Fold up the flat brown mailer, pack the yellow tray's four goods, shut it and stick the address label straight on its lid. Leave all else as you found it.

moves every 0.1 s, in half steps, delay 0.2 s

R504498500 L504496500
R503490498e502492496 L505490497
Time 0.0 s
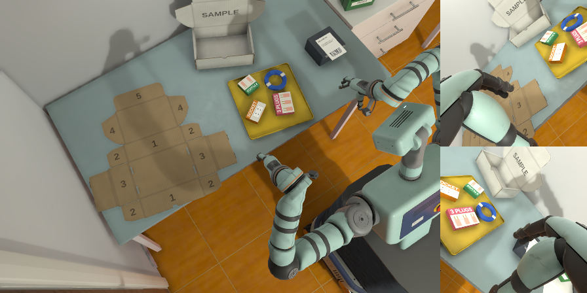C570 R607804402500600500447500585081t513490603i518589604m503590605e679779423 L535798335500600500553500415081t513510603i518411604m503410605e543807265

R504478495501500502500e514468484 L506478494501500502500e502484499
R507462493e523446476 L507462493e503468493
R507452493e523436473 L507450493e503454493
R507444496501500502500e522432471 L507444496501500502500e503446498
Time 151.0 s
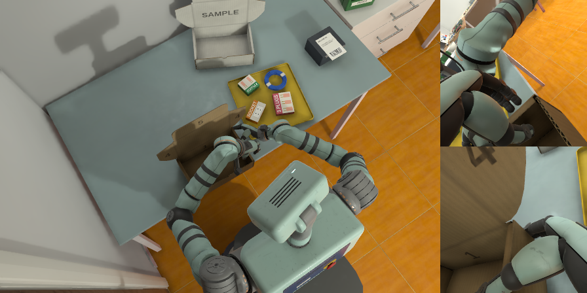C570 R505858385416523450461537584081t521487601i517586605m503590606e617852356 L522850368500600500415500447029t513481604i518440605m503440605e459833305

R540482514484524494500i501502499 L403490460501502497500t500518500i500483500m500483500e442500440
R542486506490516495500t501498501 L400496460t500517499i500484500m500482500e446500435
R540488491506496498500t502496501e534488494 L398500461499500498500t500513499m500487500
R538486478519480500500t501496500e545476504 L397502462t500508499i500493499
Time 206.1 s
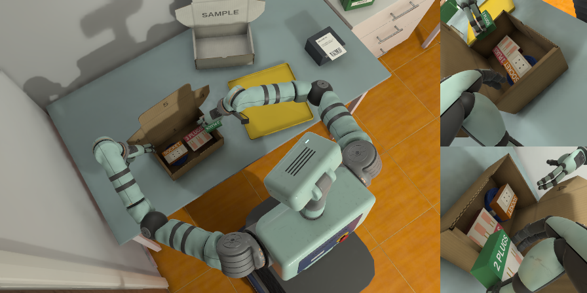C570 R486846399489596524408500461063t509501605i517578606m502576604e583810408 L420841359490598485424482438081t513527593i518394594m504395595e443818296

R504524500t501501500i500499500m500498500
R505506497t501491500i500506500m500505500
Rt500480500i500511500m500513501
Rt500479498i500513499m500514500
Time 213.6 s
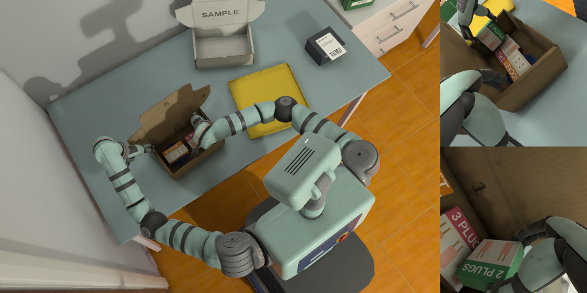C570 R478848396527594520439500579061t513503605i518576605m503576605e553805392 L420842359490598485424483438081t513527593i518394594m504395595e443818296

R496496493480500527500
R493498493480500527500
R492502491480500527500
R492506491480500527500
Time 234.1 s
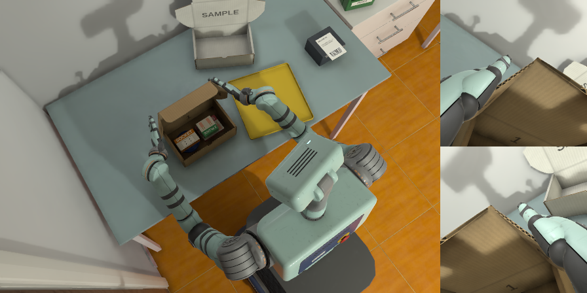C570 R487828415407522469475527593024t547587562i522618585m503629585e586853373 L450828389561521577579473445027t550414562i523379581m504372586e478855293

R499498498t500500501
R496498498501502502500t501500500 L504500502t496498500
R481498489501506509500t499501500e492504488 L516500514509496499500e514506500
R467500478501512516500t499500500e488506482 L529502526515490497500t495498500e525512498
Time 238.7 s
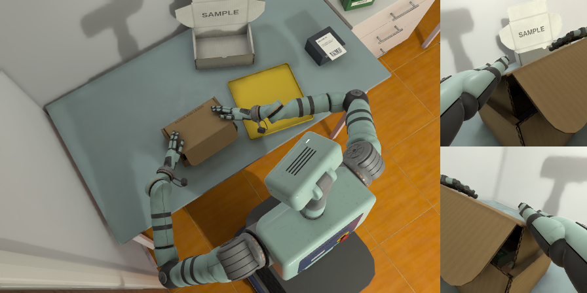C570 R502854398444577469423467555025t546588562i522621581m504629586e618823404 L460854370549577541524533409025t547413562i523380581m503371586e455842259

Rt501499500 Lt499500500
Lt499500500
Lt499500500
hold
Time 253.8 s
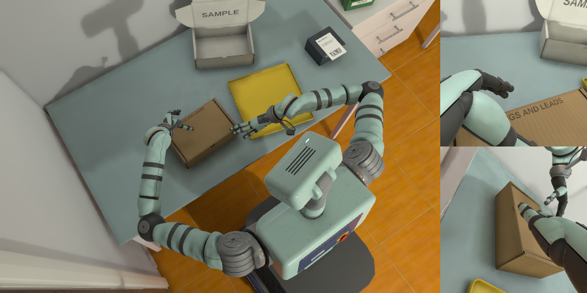C570 R527846389486599499402486489025t547588562i522621581m503629586e627813406 L461841399568569526555477419081t513510603i518411604m503411605e441816294

Re463598443
Re456588440
Re468552461 L501496497
hold
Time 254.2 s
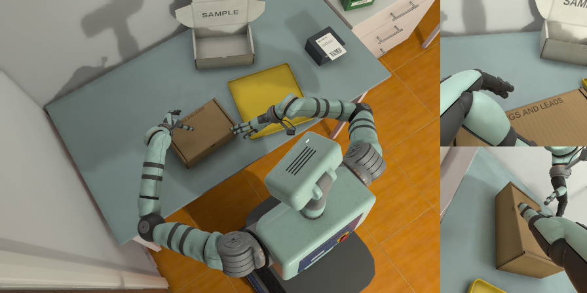C570 R527846389486599498402486489025t547588562i522621581m503629586e622835396 L461841399568568526555477419081t513510603i518411604m503411605e441816294

hold
hold
hold
hold
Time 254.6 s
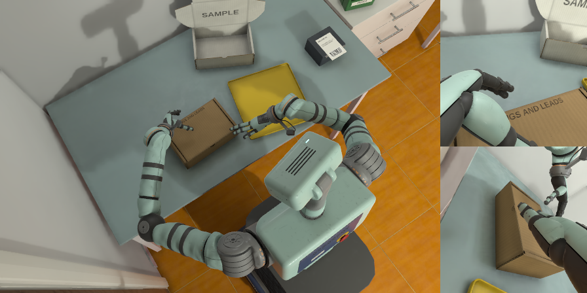C570 R527846389486599499402486489025t547588562i522621581m503629586e619842391 L461841399568568526555477419081t513510603i518411604m503411605e441816294

Rt503498501i500499502
Rt515485509i499492509m500495505
R502496499t518461525i497484515m500482514
Rt501438536i496477517m500469517
Rt466424534i497478514m500471513
Rt454438519m500480506
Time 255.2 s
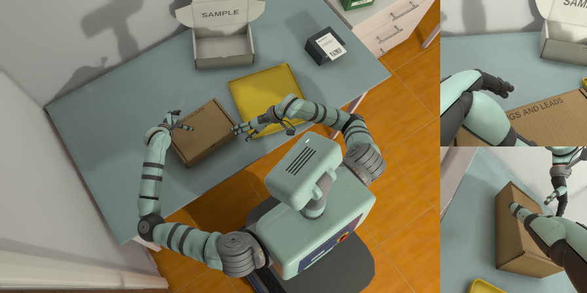C570 R527846389486599499402486489031t560574571i521613589m503622592e619842391 L461841399568568526555477419081t513510603i518411604m503411605e441816294

Ri499491504m500490502
Rt479483498m500495501
Rt491491498
Rt494496498
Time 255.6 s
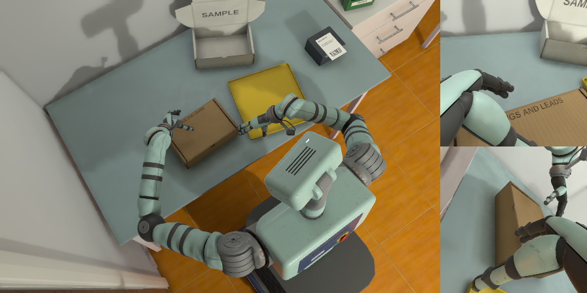C570 R527846389486599499402486489081t523498605i518592603m503592605e619842391 L461841399568568526555477419081t513510603i518411604m503411605e441816294

Rt497498499 Li500499500
Lt512493502i500494498m500497500
Lt539468498i502483491m500486497
Lt549443484i503476485m500477493
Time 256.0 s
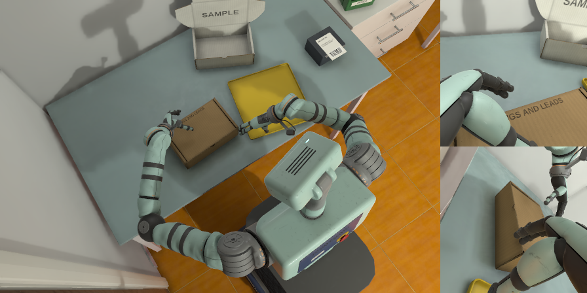C570 R527846389486599499402486489081t513489603i517589604m503590605e619842391 L461841399568568526555477419081t513510603i518411604m503411605e441816294

Lt533426467i504475480m500471487
Lt498431462m500478487
Lm500489492
Lm500493493
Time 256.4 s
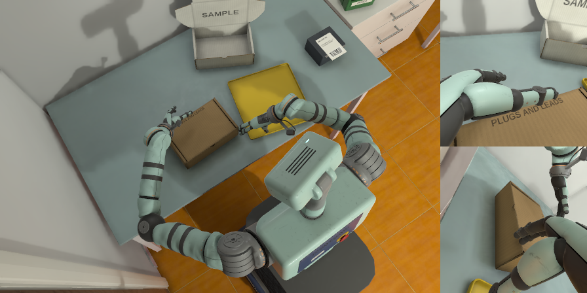C570 R527846389486599499402486489081t513490603i517589604m503590605e619842391 L461841399568568526555477419059t566459590i521387590m503387599e441816294

Lt493493495m500495494
R507498503501502502500t500504502i500493502m500497500 Lt495496498i500500499
R535500525503510508500t500510502i500487502m500492500
R566500548506520513500t500512501i500485501m500488500e573516455
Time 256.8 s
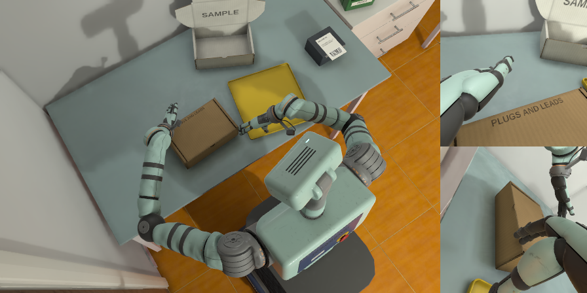C570 R527846389486599499402486489081t513490603i517589604m503590605e619842391 L461841399568568526555477419026t550415564i522381584m503373588e441816294

R583500558508524516500t500511500i500489500m500488500e582520440 Li500500499
R584502560509526518500t500509499i500491499m500488500e578518433 Li501497496
R582504561509526518500t500510500i500490500m500488500e569514429
R581502562510526515500t500512500i500489500m500488500e556512428
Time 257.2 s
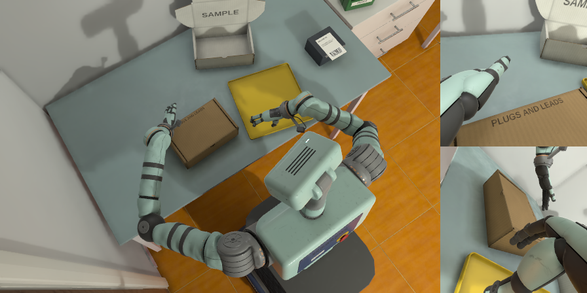C570 R538847398478597504403477501061t513502605i517574606m504578605e633844382 L461841399568568526554477419023t547413563i522384586m503372585e441816294

R581502559510526515500t500511500i500495500m500489500e544512428
R581504559511526517500t500505500i500495500m500495500e534514431 Li500497496
R582504561509526518500t500503500m500496500e524514437
R582504561509526518500t500503499i500496499m500498499e514514444
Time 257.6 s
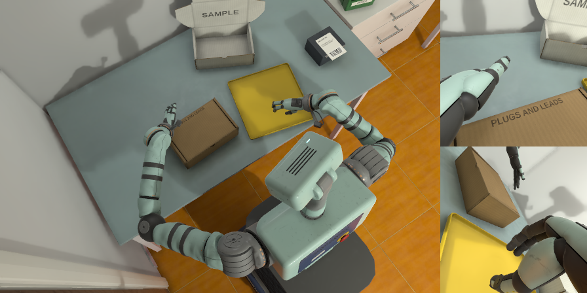C570 R556847412467593516408465517035t513515605i517562605m504563606e646847366 L461841399568568526555477419023t547413563i522383585m503371585e441816294

R580504560511526517500t501513497i500491498m500494498e505512452
R580504560510526515500t500502500i500498500m500499500e498512461
R581502559508526516500t499498501i500503501m500501501e492512469
R581502559509526518500t499495501e488514477
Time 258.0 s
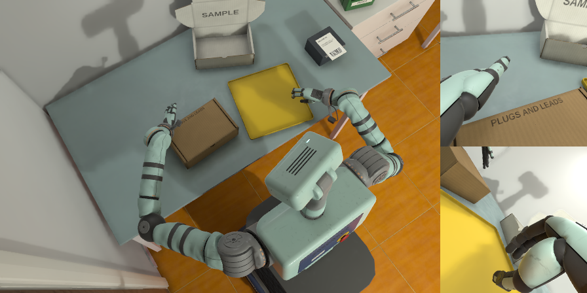C570 R573848426459586529418451531024t513521604i517557605m504559605e651849354 L461841399568568526555477419024t547413563i522382585m503371585e441816294

R580504560509528518500e483514485
R580504560509528518500e481514493
R580504560509526518500e478514502
R579504559508526516500e475514509
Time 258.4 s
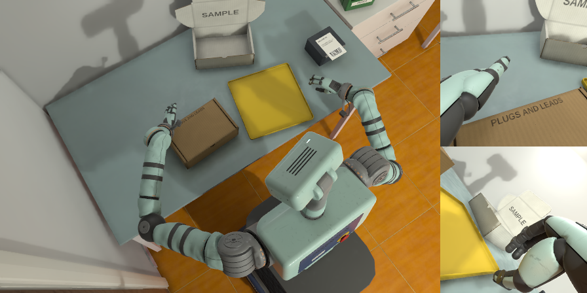C570 R591849440455579542433439542027t513520604i517559605m504559605e649852348 L461841399568568526555477419024t547413563i522382585m503371585e441816294

R577502560508526516500
R577502560509526518500
R577504560509528518500
R572504556508526516500
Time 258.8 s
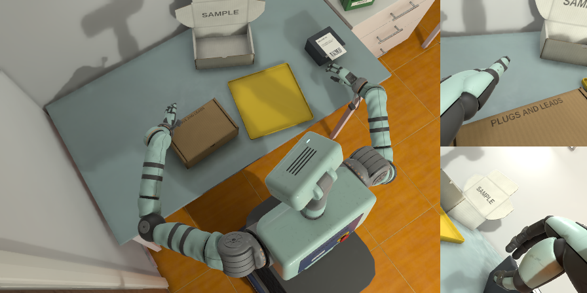C570 R609850454455570555450429549028t513519604i517560606m504560605e645854349 L461841399568569526555477419024t547413563i522382585m503371585e441816294

R543500534505516508500
R515498512
R500496500
hold
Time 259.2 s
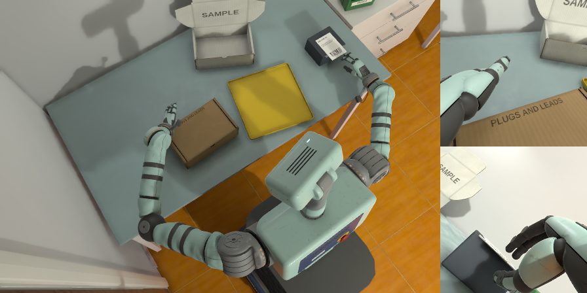C570 R623851465457562566466421552028t513519604i517560606m504560605e641855355 L461841399568569526555477419024t547413563i522382585m503371585e441816294

R497498499
R490502514
R482504528
R479500530
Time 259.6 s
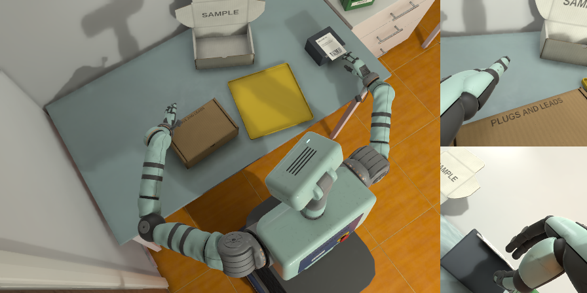C570 R623851465458562566467421552028t513519604i517560606m504560605e640855355 L461841399568569526555477419024t547413563i522382585m503371585e441816294

R480498527
R481496526
R483494525
R490496514
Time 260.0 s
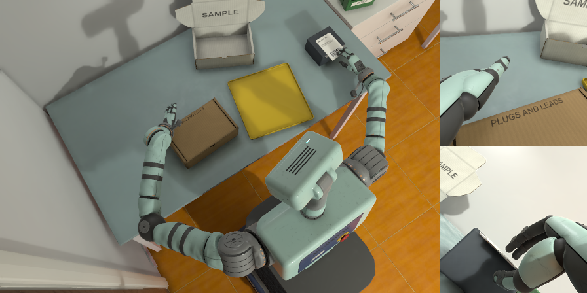C570 R619852472458562566467421552028t513519604i517560606m504560605e637854361 L461841399568569526555477419024t547413563i522382585m503371585e441816294

hold
hold
Rt500503500i500496500m500497500
Rt500505500i500494500m500495500
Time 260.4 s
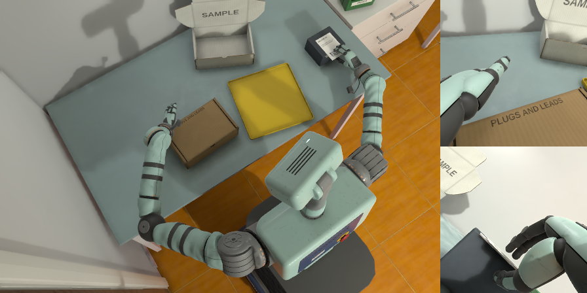C570 R616852476458562566467421552028t513519604i517560606m504560605e636854365 L461841399568569526555477419024t547413563i522382585m503371585e441816294

Rt500505500i500494500m500494500
Rt500505500i500494500m500494500
Rt500504500i500494500m500494500
Rt500504500i500494500m500494500
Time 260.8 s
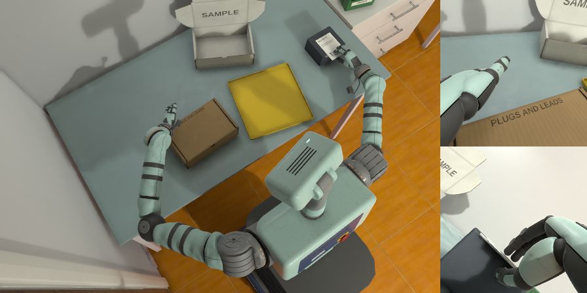C570 R616852476458562566467421552018t513524604i517554606m504554606e636854365 L461841399568569526555477419024t547413563i522382585m503371585e441816294

Rt500504500i500499499m500499499
Rt500504500m500500499
Rt500504500
Rt500504500
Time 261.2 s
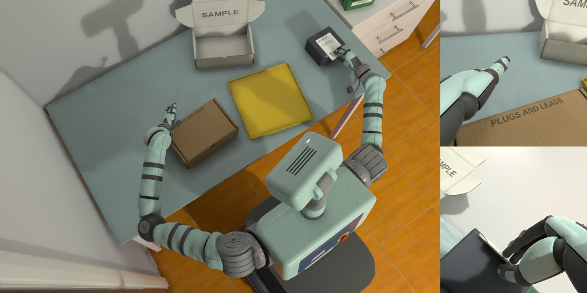C570 R616852476458562567467421552010t513528604i517551606m504551606e636854365 L461841399568568526555477419024t547413563i522382585m503371585e441816294

Rt500504500i501500500
Rt500504500
Rt500505500
Rt501511496i499493498m500495498
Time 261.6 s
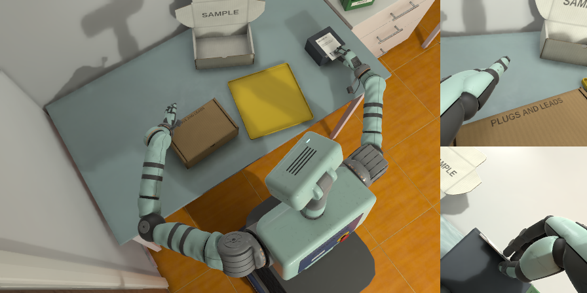C570 R616852476458562566467421552007t513532605i518552605m503552606e636854365 L461841399568569526555477419024t547413563i522382585m503371585e441816294

Rt503523488i499484494m500491496
Rt504529482i498478490m501486494
Rt504523485i498478489m501486493
Rt503522486
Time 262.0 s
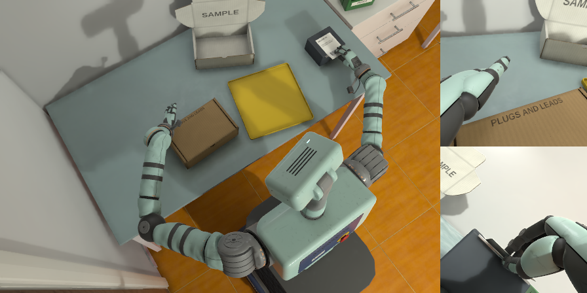C570 R616851476458561567467421552000t513540602i519550605m503552605e636854365 L461841399568568526555477419024t547413563i522382585m503371585e441816294

Rt503521487
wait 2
R503490491 L501496490499500506500
R507476486 L502496482497502509500
R511462481500500500500 L505496478495504510500
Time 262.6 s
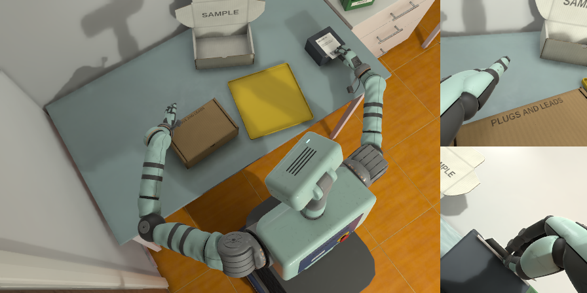C570 R616851476458561567467421551000t514541602i519549605m504551605e636854365 L461841399568568526555477419024t547413563i522382585m503371585e441816294

R516448473e523494488 L505496475496504512500
R520430465t503519489e535488484 L504496476498504511500
R523414459e550478482 L503498479497504509500
R522408457e555472481 L501500480495504510500
